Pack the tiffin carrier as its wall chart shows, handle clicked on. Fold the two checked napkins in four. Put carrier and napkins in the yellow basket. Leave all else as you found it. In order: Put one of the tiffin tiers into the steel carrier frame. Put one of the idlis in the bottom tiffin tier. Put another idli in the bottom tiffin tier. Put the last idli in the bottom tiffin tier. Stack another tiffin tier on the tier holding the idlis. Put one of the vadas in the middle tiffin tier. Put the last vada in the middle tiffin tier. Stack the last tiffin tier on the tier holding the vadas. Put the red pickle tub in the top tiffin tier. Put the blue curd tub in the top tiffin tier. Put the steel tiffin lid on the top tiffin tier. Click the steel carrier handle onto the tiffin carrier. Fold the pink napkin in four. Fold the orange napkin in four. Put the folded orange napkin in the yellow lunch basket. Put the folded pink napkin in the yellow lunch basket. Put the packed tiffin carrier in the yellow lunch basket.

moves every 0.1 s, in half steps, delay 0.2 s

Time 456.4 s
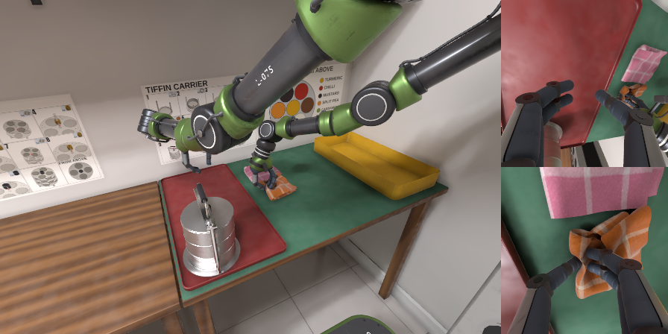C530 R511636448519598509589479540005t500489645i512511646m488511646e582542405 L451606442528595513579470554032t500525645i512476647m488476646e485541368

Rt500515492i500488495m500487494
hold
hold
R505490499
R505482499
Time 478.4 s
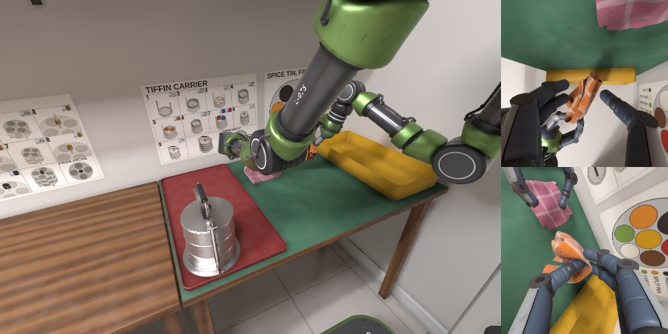C530 R556592468462563568506428569000t500494643i512507645m488508645e629572378 L522609467587547514487494599045t500532646i512470647m488470647e513556368

R501498498
hold
hold
hold
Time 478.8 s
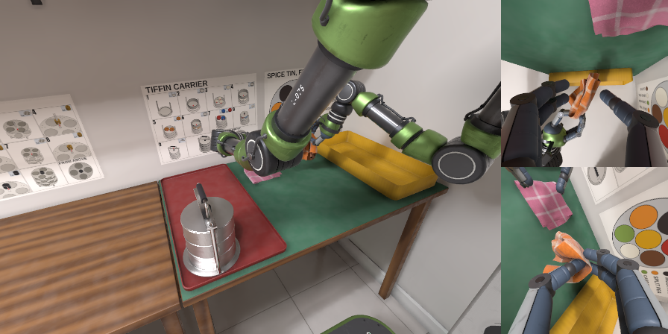C530 R556592468462563568506428569000t500494643i512507645m488508645e629572378 L517607466585550514488492599045t500532646i512470647m488470647e512556368

R505496503495506504500 L495496497502502504500
R509494508490514508500 L490494496503504507500
R515492514484524514500 L483490494505506510500
R519490519481530516500 L478486494508508514500
R522488521479534520500 L476484493509508515500
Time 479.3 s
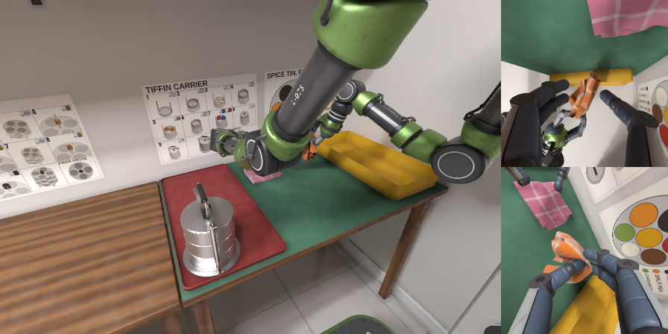C530 R556591469463564568509430571000t500494643i512507645m488507645e628572379 L516607466585551514489491599045t500532646i512470647m488470647e511556368

R524486522479534520500 L476484493508508517500
R523486524478536521500 L475484492508508517500
R523486524476536520500 L475484492508510517500
R523488524476536520500 L475484492509510515500
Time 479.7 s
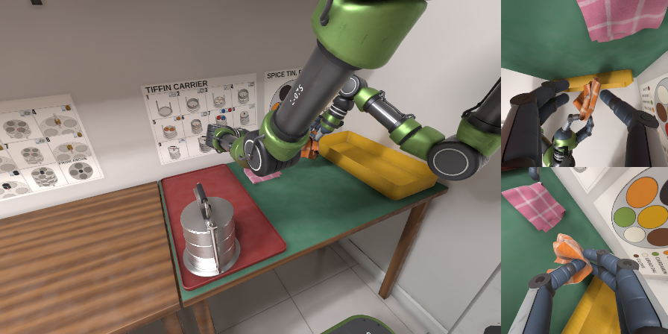C530 R560590472469568566529440575000t500494643i512507645m488507645e628571381 L512605465581557513495486599045t500532646i512470647m488470647e510556367

R521488522477534519500 L475484492509510515500
R521488522479534520500 L475484492509508515500
R523486524479536520500 L475484492511508516500
R523486524479536520500 L475484492509508515500
